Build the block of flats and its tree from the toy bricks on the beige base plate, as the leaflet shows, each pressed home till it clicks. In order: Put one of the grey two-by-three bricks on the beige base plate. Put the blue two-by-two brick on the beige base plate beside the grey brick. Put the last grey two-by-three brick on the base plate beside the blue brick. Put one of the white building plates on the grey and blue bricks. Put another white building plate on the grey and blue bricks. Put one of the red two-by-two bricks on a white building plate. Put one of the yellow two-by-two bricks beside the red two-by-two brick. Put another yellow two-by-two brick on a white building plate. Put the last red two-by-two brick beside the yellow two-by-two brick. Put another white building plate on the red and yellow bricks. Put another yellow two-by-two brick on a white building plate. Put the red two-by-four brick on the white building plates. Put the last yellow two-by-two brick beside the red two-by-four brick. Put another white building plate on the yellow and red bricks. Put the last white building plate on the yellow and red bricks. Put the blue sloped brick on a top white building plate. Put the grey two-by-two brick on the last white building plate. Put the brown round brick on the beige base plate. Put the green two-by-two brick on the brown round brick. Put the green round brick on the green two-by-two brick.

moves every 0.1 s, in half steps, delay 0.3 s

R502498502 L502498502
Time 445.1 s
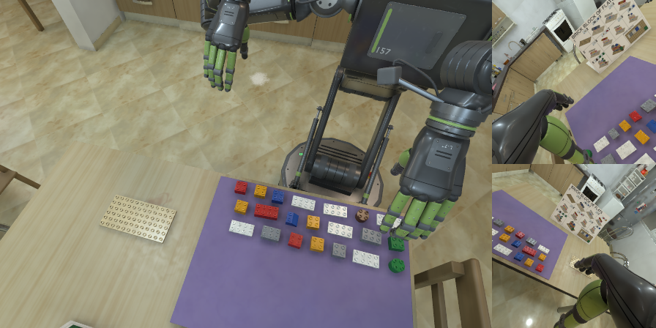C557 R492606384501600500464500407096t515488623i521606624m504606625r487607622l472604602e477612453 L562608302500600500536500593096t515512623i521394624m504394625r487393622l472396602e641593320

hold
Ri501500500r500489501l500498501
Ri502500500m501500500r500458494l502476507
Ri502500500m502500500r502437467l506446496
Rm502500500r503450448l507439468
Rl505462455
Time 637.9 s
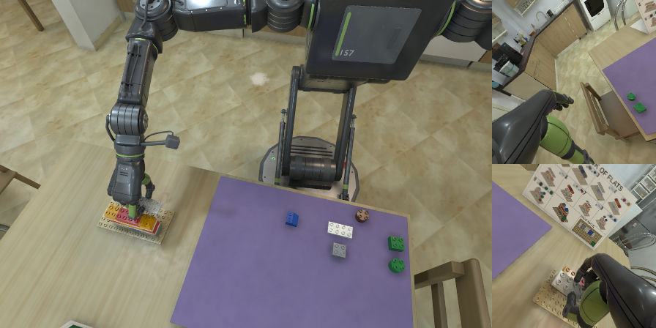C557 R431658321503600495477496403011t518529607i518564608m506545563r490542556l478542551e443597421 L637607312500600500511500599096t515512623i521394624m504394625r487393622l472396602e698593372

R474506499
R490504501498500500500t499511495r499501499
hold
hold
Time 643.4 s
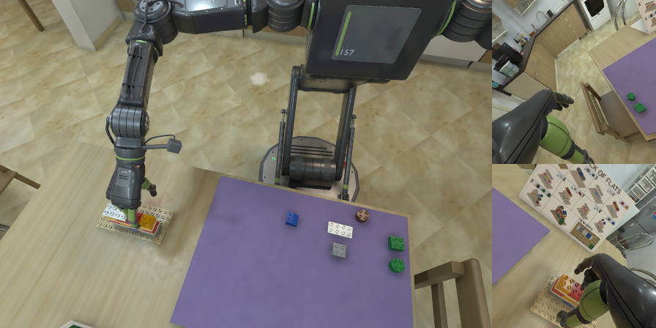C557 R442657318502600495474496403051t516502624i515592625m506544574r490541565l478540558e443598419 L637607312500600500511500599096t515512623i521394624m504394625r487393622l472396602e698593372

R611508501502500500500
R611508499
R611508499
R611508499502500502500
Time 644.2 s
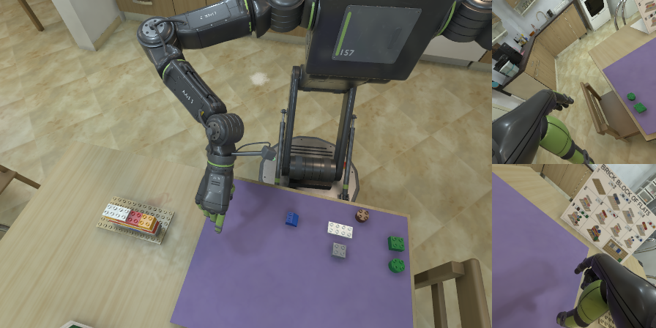C557 R487661316501600497475498403052t515501624i515593625m506544574r490540566l478539560e447604403 L637607312500600500511500599096t515512623i521394624m504394625r487393622l472396602e698593372

R609508501
R609508499
R609508499502502502500e572526423
R609508499e582520424
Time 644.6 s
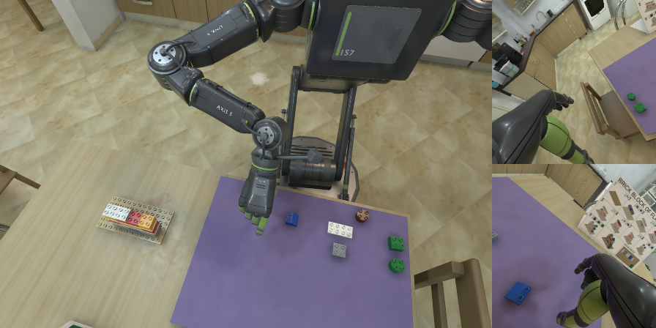C557 R512663316501600498475498403052t515501624i515593625m506544574r490540566l478539560e455609387 L637608312500600500511500599096t515512623i521394624m504394625r487393622l472396602e698593372

R608506497e587518431
R607508500
R601508500
R581510501
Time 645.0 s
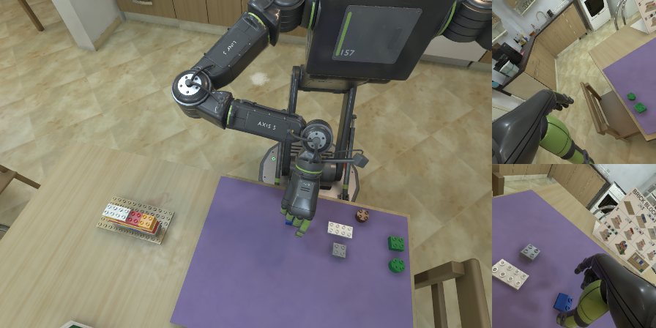C557 R536665315500600499474499404052t515501624i515593625m506544574r490540566l478539560e471615370 L637608312500600500511500599096t515512623i521394624m504394625r487393622l472396602e698593372

R557510501500500500500
R529510503
R508508503
hold
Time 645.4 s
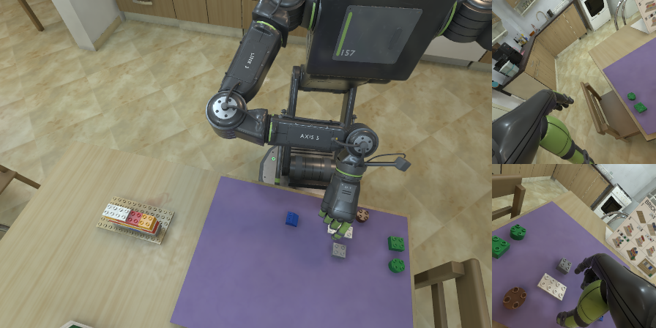C557 R558668315500600500474500404052t515501624i515593625m506544574r490540566l478539560e490619359 L637608312500600500511500599096t515512623i521394624m504394625r487393622l472396602e698593372

hold
hold
hold
hold
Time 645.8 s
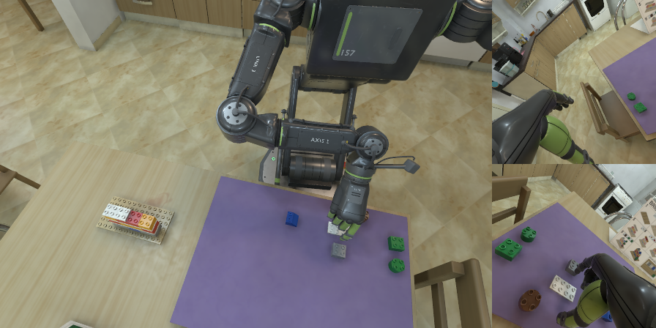C557 R562670315500600500474500404052t515501624i515593625m506544574r490540566l478539560e494621358 L637608312500600500511500599096t515512623i521394624m504394625r487393622l472396602e698593372

R496498500
R494498501
hold
hold
hold
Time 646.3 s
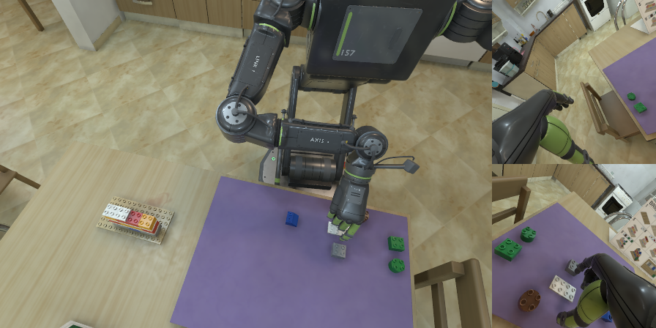C557 R561670315500600500474500404052t515501624i515593625m506544574r490540566l478539560e493621358 L637608312500600500511500599096t515512623i521394624m504394625r487393622l472396602e698593372

R503502508
R505508511e504498498
R503522512
R501530508
R501528506
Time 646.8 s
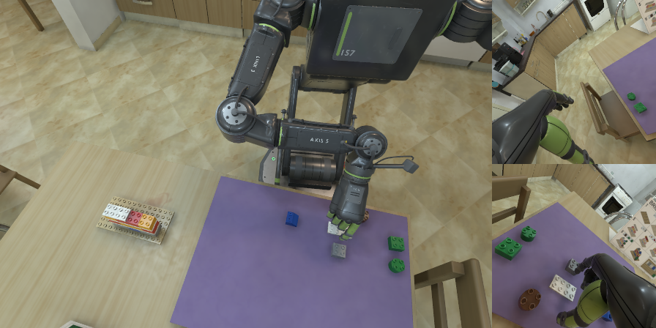C557 R562671316500600500474500403052t515501624i515593625m506544574r490540566l478539560e494621358 L637608312500600500511500599096t515512623i521394624m504394625r487393622l472396602e698593372

R500518504
R501508506
R501500510
R502498516
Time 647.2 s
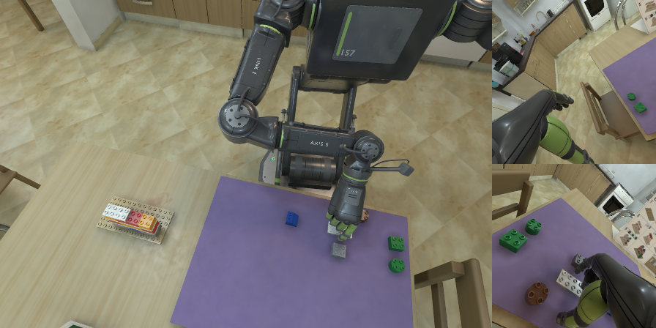C557 R562677317499600500474500404052t515501624i515593625m506544574r490540566l478539560e494624359 L637608312500600500511500599096t515512623i521394624m504394625r487393622l472396602e698593372

R502498520
R502498518
R501496512
R501490506
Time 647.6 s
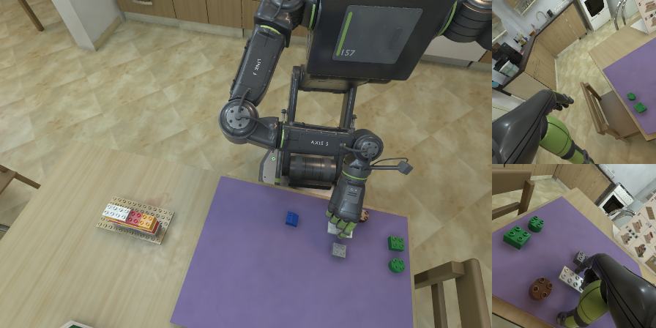C557 R563677319500600500474500404052t515501624i515593625m506544574r490540566l478539560e494625359 L637608312500600500511500599096t515512623i521394624m504394625r487393622l472396602e698593372

R498480502t500503499i500495497
R495468493t501508494i501486483
R494464483t500512486i501487483
R494474481t500511484i501491488
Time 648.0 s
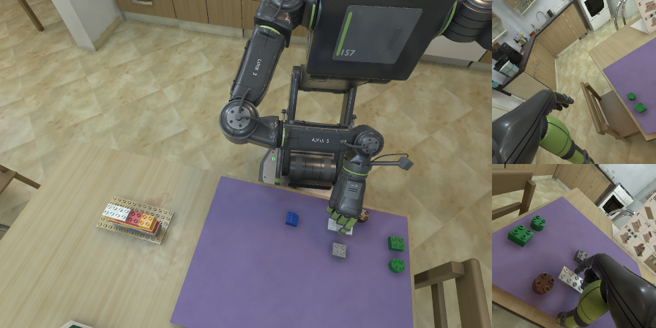C557 R564676321499600500474500404052t515501624i515592625m506544574r490540566l478539560e495625359 L637608312500600500511500599096t515512623i521394624m504394625r487393622l472396602e698593372

R492488483t500510488i501492497
R495496491t501510494i501496499
Rt501506499
Rt500501499i501496499m500500499r500500499l501500499
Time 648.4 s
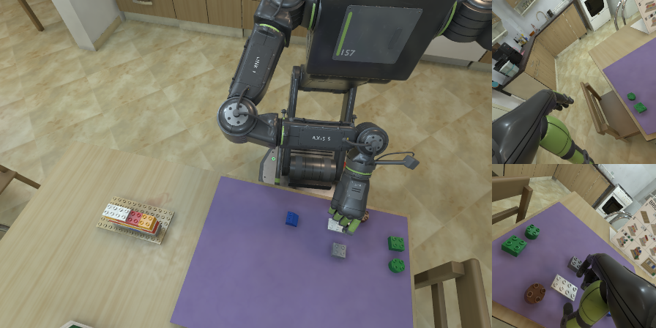C557 R563670317500600500474500404030t516515610i516576608m506544574r490540566l478539560e494622358 L637608312500600500511500599096t515512623i521394624m504394625r487393622l472396602e698593372

Rt500499500i500497500m499500500r501500500l501500500
Rt500501500m500500501r501500500
Rt500501500m500500501r500500501
Rt500503499i500496499m500500499r499500499l500501499
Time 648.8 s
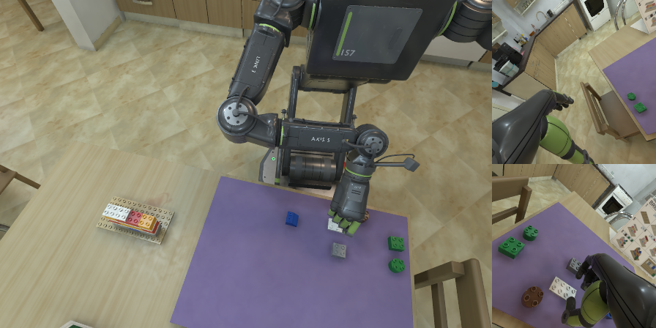C557 R562670316500600500474500404021t516522606i517571607m506544574r490540566l479539560e494622358 L637608312500600500511500599096t515512623i521394624m504394625r487393622l472396602e698593372

R496502500t500501500i500499500m500500499r499500500l500501500
R494510501498498500500i500501500e494498501
R490520499498496498500m500500501
R486528498498496498500l500499500
R490534499498498500500
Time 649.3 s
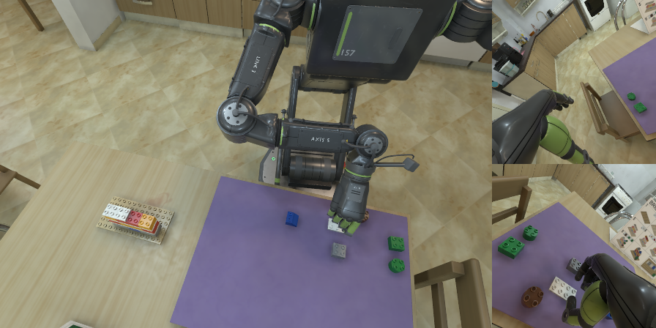C557 R562671316500600500474500403017t516524606i517568607m506543574r490540566l479539559e494622358 L637608312500600500511500599096t515512623i521394624m504394625r487393622l472396602e698593372

R494534501
R498526502
R498516502t501506500i500495501
R498508502t501507500i500498500
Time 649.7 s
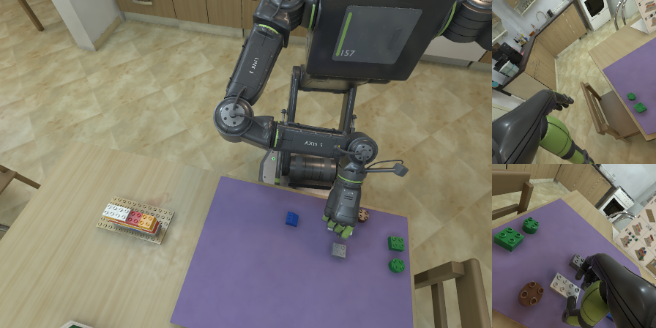C557 R560678315500600499476499403018t516523606i517570607m506543575r490540566l478539560e492624360 L637608312500600500511500599096t515512623i521394624m504394625r487393622l472396602e698593372

Rt501504499i501497499m500500498r500500499l501501499
R498502502t500507500i500495500m500500499r501500500l501500500
R498502502t500506500i500496501
Rt500498500i500498500
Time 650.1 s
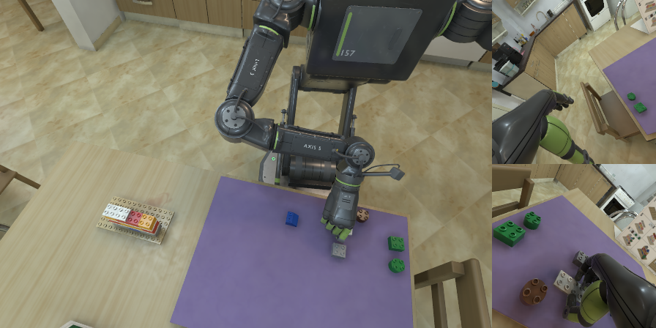C557 R560681315500600498476498403012t517529606i517567607m506543574r490540566l478539560e492626361 L637608312500600500511500599096t515512623i521394624m504394625r487393622l472396602e698593372

Rt500500498i501496498m500500498r499500497l500500498
Rt500502497i501493497m500500497
Rt500505498m500500497l500500497
Ri501493498m500500497r500500497l501500497
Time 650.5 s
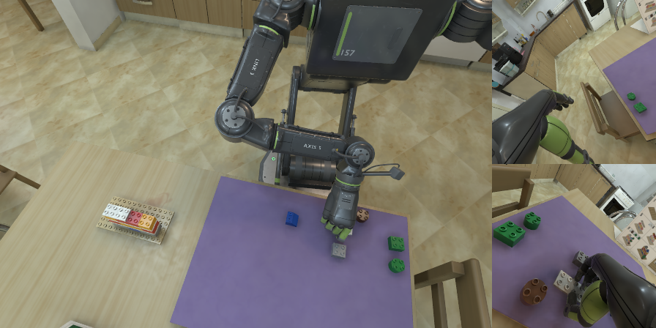C557 R560681315500600498476498403010t517530607i517566608m506543573r491540566l479539560e492626361 L637608312500600500511500599096t515512623i521394624m504394625r487393622l472396602e698593372

R498500504t500506498m500500497
R498494504t501507498i502492498m500500497r500500497l501501498
R495486505t501508497i502491497m500500497r500501497l500501498
R466468500t501509497m500500497e468476504
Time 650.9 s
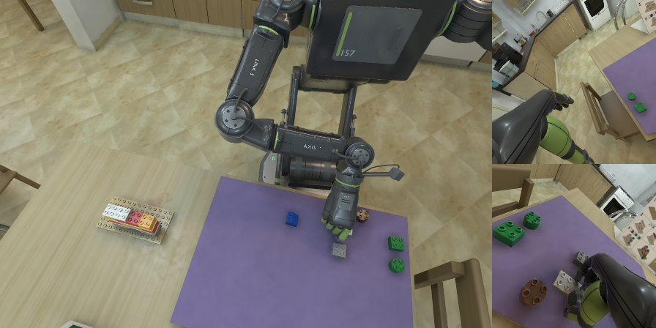C557 R560681315500600498476498403010t517529606i517566607m506543569r490540562l479539556e492626361 L637608312500600500511500599096t515512623i521394624m504394625r487393622l472396602e698593372

R434454500t500508497i500493497r500501498l500501498e439464515
R411460500500500498500m500501498r500501498e421464531
R399474500r500501498l500501498
R395482500m500501498
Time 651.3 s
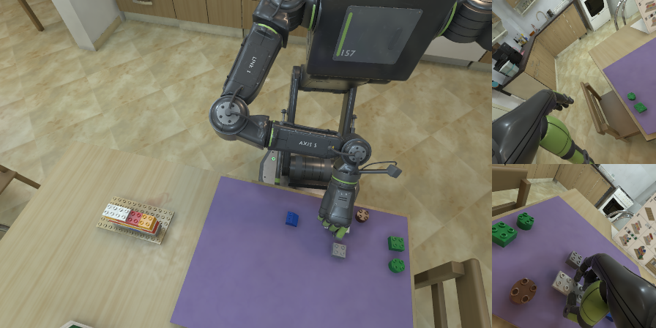C557 R555677315500600498476498403010t518529607i518565608m506543565r490541559l479540553e489624361 L638608312500600500511500599096t515512623i521394624m504394625r487393622l472396602e698593372

R395484500t501505498i501495498r500501499l500501499
R395484498
R393484498500500498500e433464566
R393484500e438460570
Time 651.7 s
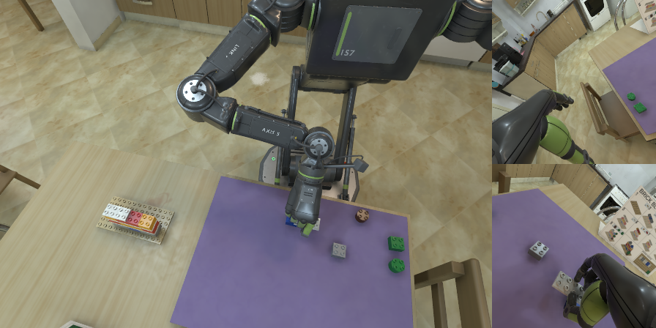C557 R533671315500600498476498403011t517529607i517565608m506545563r490542557l478541551e471617371 L637608312500600500511500599096t515512623i521394624m504394625r487393622l472396602e698593372

R395484500
R395484498
R395484500
R395484500498500498500r499501499
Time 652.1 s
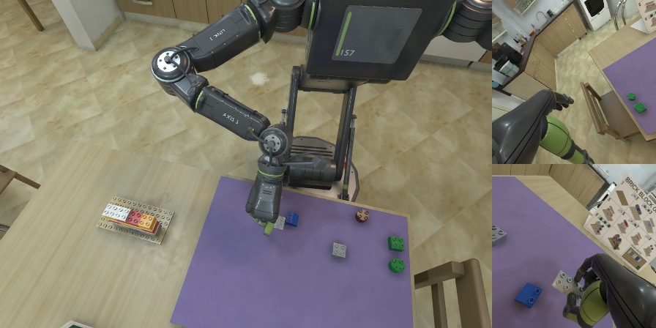C557 R510668315501600497476498403011t518529607i518565608m506545563r490542557l478542551e456610386 L637607312500600500511500599096t515512623i521394624m504394625r487393622l472396602e698593373

R395484500t500506497i501494497
R395484500t500507497i501493497
R397482498t500508497i501492497
R395484498t500509496i501491496
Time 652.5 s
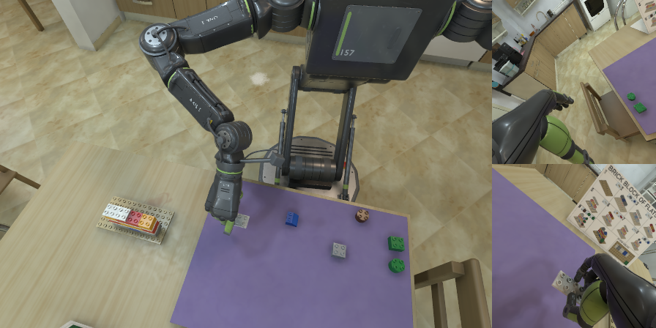C557 R486665314502600496476497403011t518529607i518565608m506545563r490543556l478542551e448604401 L637608312500600500511500599096t515512623i521394624m504394625r487393622l472396602e698593373

R395484498500500498500t501510496i502490496
R397482500t501511495i502490495
R397482500
R399484500498500500500
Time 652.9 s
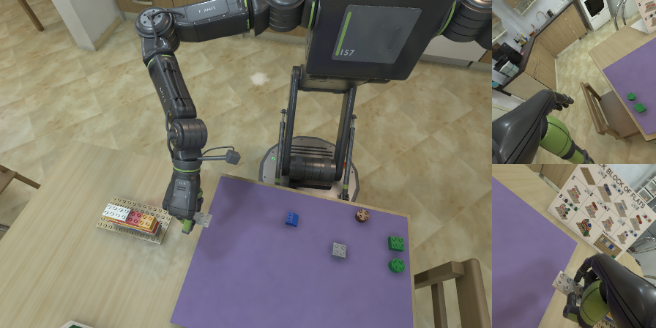C557 R460661314503600496476497403011t518529607i517565608m506545563r489543556l478542551e444600412 L637608312500600500511500599096t515512623i521394624m504394625r487393622l472396602e698593372

R405484499
R424490501e499494494
R448498500
R472502501
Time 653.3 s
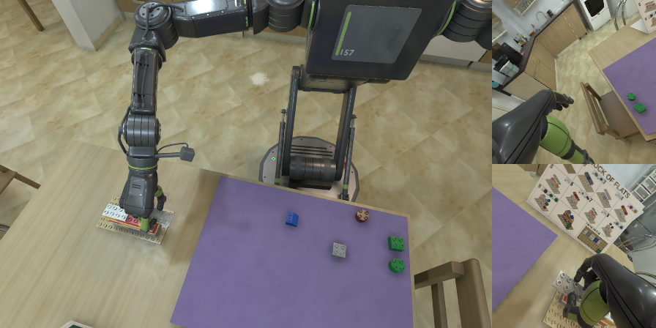C557 R438657313504600495476496403011t518529607i518565608m506545563r489543556l478542551e444598415 L637607312500600500511500599096t515512623i521394624m504394625r487393622l472396602e698593372

R492504503500500500500
R500502502
hold
hold
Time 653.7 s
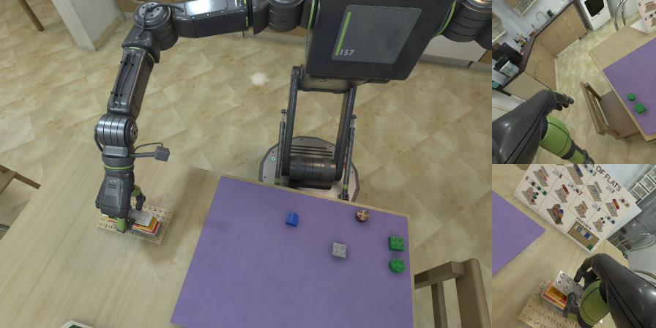C557 R430658313504600494476495403011t518529607i518565608m506545563r489543556l478542551e444598414 L637607312500600500511500599096t515512623i521394624m504394625r487393622l472396602e698593372

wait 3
R504496502
R506496501
hold
hold
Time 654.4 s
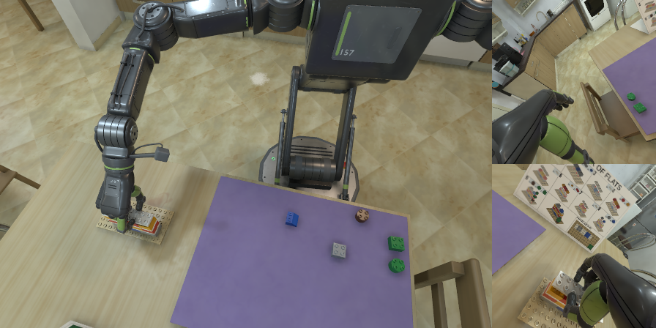C557 R430658313504600494476495403011t518529607i518565608m506545563r489543556l478542551e444598414 L637607312500600500511500599096t515512623i521394624m504394625r487393622l472396602e698593372

hold
R496504502502498502500
R491512505502496504500
R493512505
R498506502
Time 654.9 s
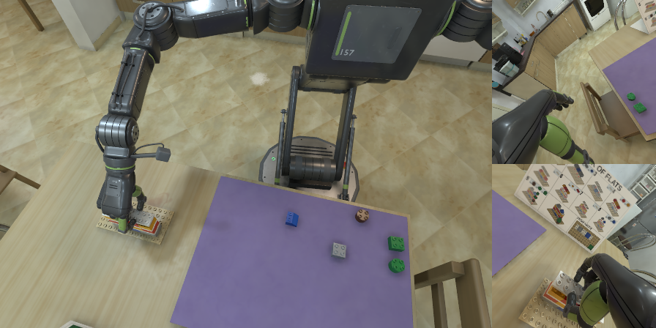C557 R431658313504600494476495403011t518529607i518565608m506545563r489543556l478542551e444598414 L637607312500600500511500599096t515512623i521394624m504394625r487393622l472396602e698593372

R500502502
R500502502
R502500504
R504498504
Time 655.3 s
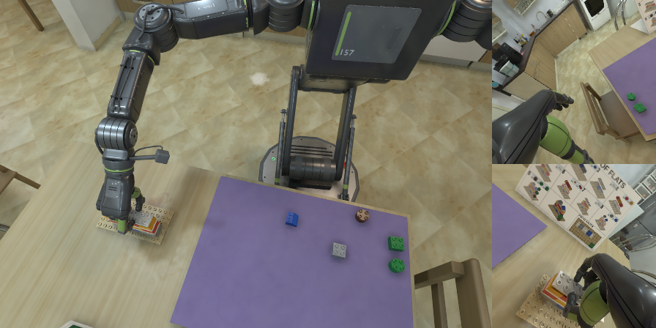C557 R429661314502600496478496403011t518529607i518565608m506545563r489543556l478542551e444599413 L637607312500600500511500599096t515512623i521394624m504394625r487393622l472396602e698593372

R502498500
R500498498
R498498500
R498498504
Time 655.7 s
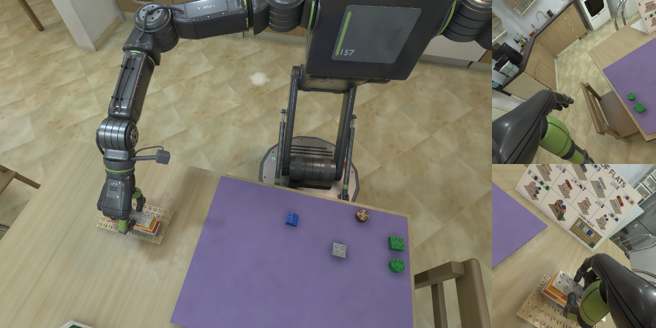C557 R429661314502600496478496403011t518529607i518565608m506545563r489543556l478542551e444599413 L637607312500600500511500599096t515512623i521394624m504394625r487393622l472396602e698593372

R500500504
R502502504
R502508502
R502514502
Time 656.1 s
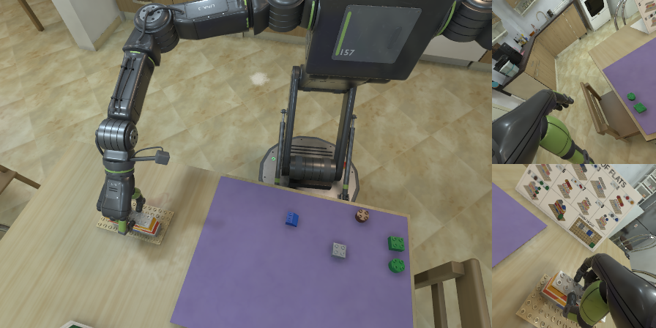C557 R429662314502600496478496403011t518529607i518565608m506545563r489543556l478542551e444599413 L637607312500600500511500599096t515512623i521394624m504394625r487393622l472396602e698593372

R502518502502500500500t500510496
R502524502
R502530504
R502534504
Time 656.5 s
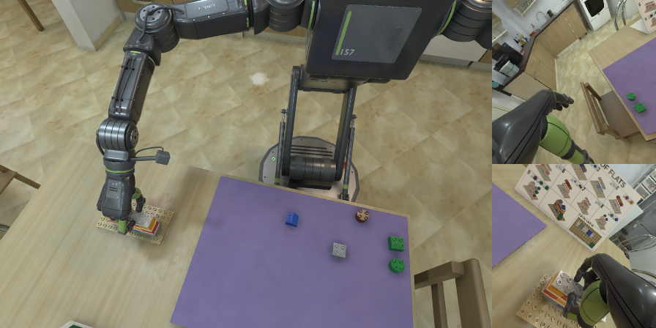C557 R429662314502600495478495403011t518529606i518565607m506545563r489543556l478542551e444599413 L637607312500600499511501599096t515512623i521394624m504394625r487393622l472396602e698593372

R502540504
R502542504506498499500
hold
R502542502
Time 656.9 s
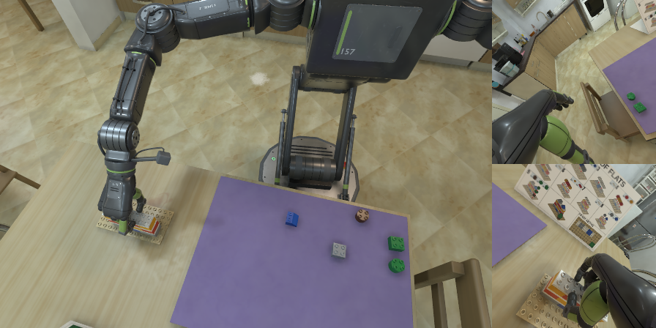C557 R429663314502600494477495403011t518529605i518566607m506545563r489543556l478542551e444600413 L637607313500600499511501599096t515512623i521394624m504394625r487393622l472396602e698593372

hold
hold
R502526504t500505499i501494499
R502512504t500501500i500499500
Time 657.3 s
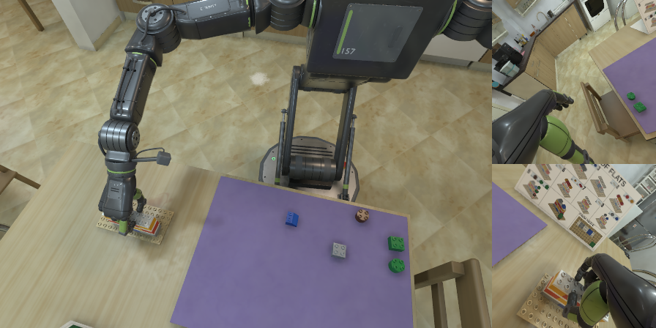C557 R429663314502600494477495403012t518529604i518566606m506545563r489543556l478542551e444600412 L638607313500600499511501599096t515512623i521394624m504394625r487393622l472396602e698593372

R502504502502500500500t500497500i500502500
R502498502498500500500t499495500i499504500
R502496502t499494502i499505501
R502492502t499496500
R502486502t500497500m500499503r500499502l500499501
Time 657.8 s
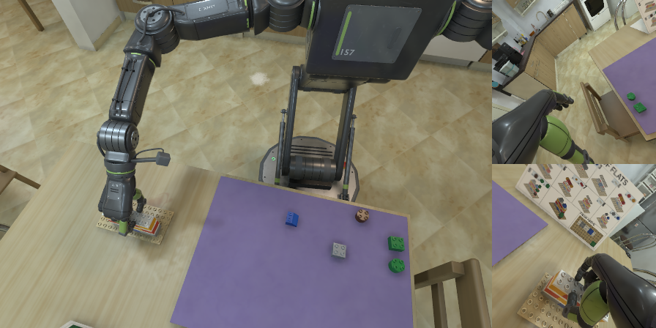C557 R429663314502600496477496403012t518529604i518566605m506545563r489543556l478542551e444600413 L637608312500600500511500599096t515512623i521394624m504394625r487393622l472396602e698593372

R502478502t500498501i500502501m500499506r500500504l500500503
R500468502m500500506r500499504l500499504
R500460502m500500506r500498506l501497504
R502464502m500500506l501498505
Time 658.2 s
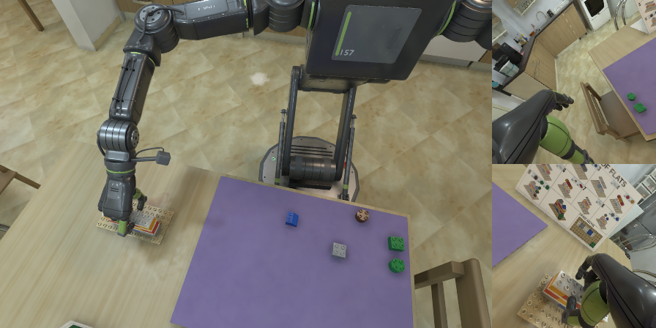C557 R429662314502600495478496403020t517523605i517571606m506544563r490543556l478542551e444599413 L637607312500600500511500599096t515512623i521394624m504394625r487393622l472396602e698593372

R502474502r500499504
R500486502
Rt500499500r500500502l500500501
hold
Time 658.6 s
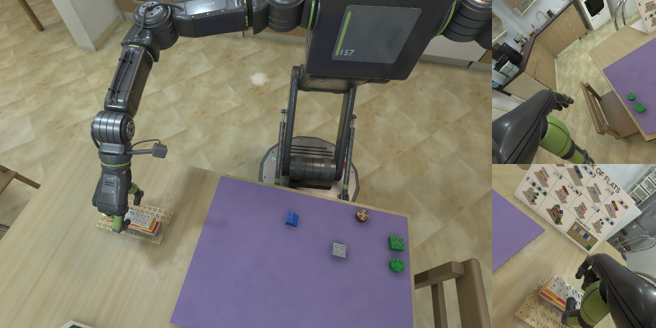C557 R429655314502600495478496403022t517521606i517572607m506544572r490540563l478539557e444598415 L637607312500600500511500599096t515512623i521394624m504394625r487393622l472396602e698593372

hold
Rt500500501i499502502m500500501
Rt501495509i500508511m500501512
Rt502484516i501520517m499509532
Rt500474515i503527513m499537546
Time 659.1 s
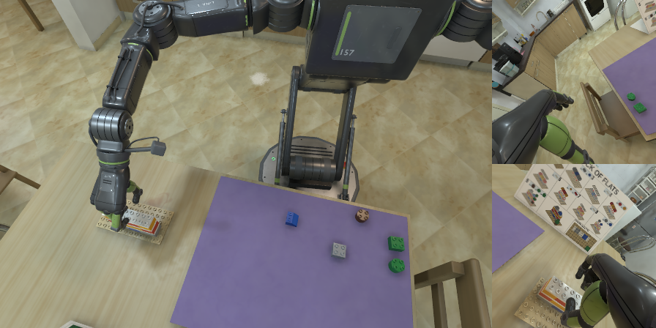C557 R429654314502600495478496403023t517521606i517573607m506544574r490540566l478539559e444598415 L637607312500600500511500599096t515512623i521394624m504394625r487393622l472396602e698593372

Rt498475507i506522505m501559536
Rt498484501i504510500m501545517
Rt498493500i504503500m501527502
Rt499497500i502501500m500511500
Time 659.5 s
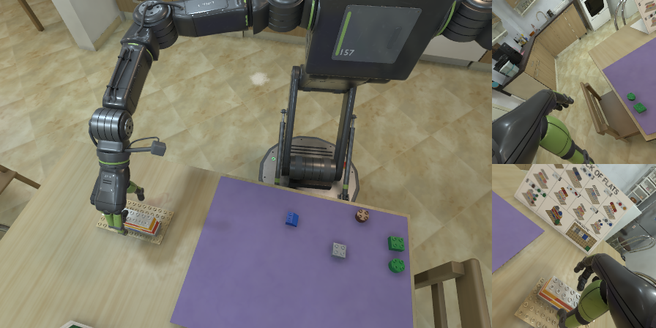C557 R429654314502600495478496403068t518500624i518599625m505565617r490540566l478539559e444598415 L637607312500600500511500599096t515512623i521394624m504394625r487393622l472396602e698593372

hold
hold
R506486501t500511501i500488501m500488500
R514476502t500516501
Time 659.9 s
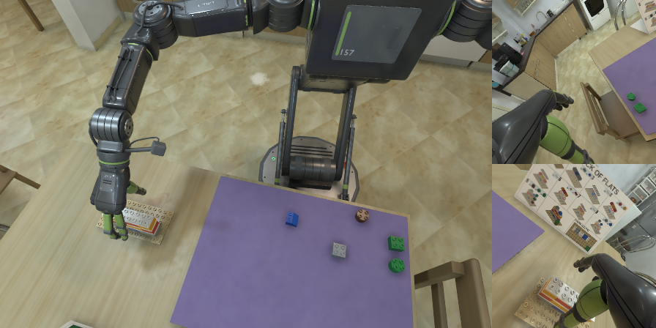C557 R429654314502600495478496403096t515489623i523606624m506606626r490540566l478539559e444598415 L637607312500600500511500599096t515512623i521394624m504394625r487393622l472396602e698593372

R532478502500490500500i500488500m500489499
R549490502500480500500t499511500i501489500m500489500
R551500502500472500500t499513500i501488500m500488500
R545504503500464500500t500514500i500488500m500488500
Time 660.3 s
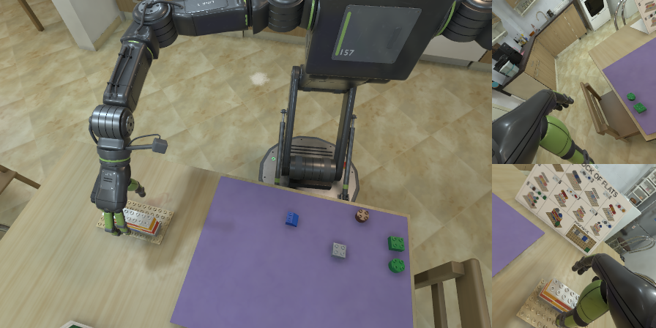C557 R431651314502600495479496402079t516501625i523594626m506595626r490540566l478539559e444597415 L637607312500600500511500599096t515512623i521394624m504394625r487393622l472396602e698593372

R543504503500462500500t500511500i500489500m500488500
R541504503500462500500t500502500i500499500m500498500
R541504503500462500500t501507499i500496499m500496499r500500498l501500499e501498490
R541504503500462498500t500499500i500498500m500498500r501500500l501500501
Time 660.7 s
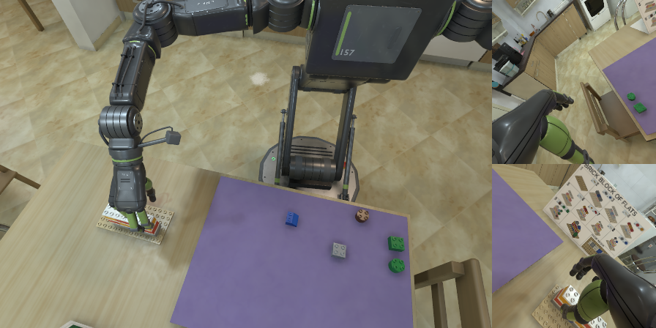C557 R441652314503600496502496400049t515516624i524579626m506581625r490540566l478539559e444597415 L637607312500600500511500599096t515512623i521394624m504394625r487393622l472396602e698593372

R541504503498462498500t500506499i499494499m500494499r500500499l501500499
R541506505500462500500t500499500i500499500m500497500r500500501l500500501
R541504503500462500500t500506500i500498500l500500499
R541504503500462500500t500498501i500501501l500500501
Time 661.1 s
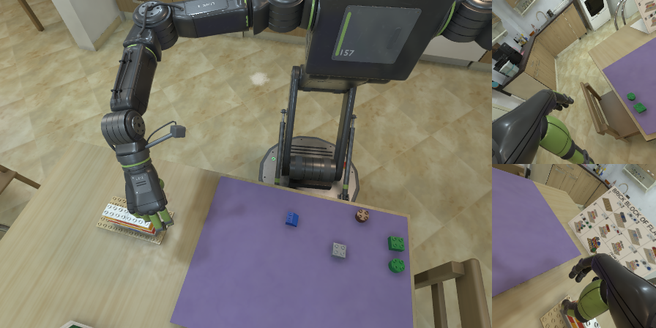C557 R450653314504600496530495405040t515520624i524575625m506576625r490540565l479539559e444598413 L637608312500600500511500599096t515512623i521394624m504394625r487393622l472396602e698593372

R541504503500462500500
R539504504500462500500i500501500
R541504503500462500500t500498500
R541504503500462500500
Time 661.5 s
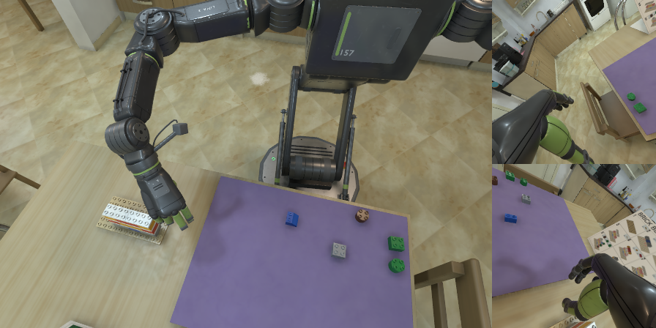C557 R459655315504600497557495418036t515522625i524573626m506573625r490540566l479539559e445599409 L637607312500600500511500599096t515512623i521394624m504394625r487393622l472396602e698593372

R539504504500462500500
R540504501500462500500
R540504501500464500500
R539504504500464500500e514504464
